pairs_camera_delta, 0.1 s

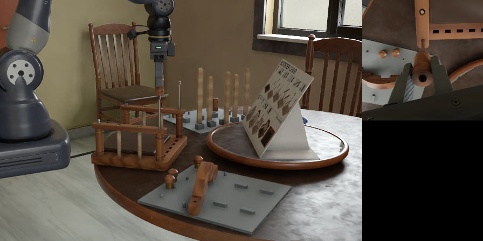R -65 -115 1362, -1 96 26, -1 -26 96, 26. Base. Camera 535, 1 -96 -27

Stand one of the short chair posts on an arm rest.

position x=+1 y=+10 z=+3 rotation rx=+0.0 ry=+0.0 rz=-0.1 grip=-26 | base forward=+0 left=+0 turn_left=+0.0
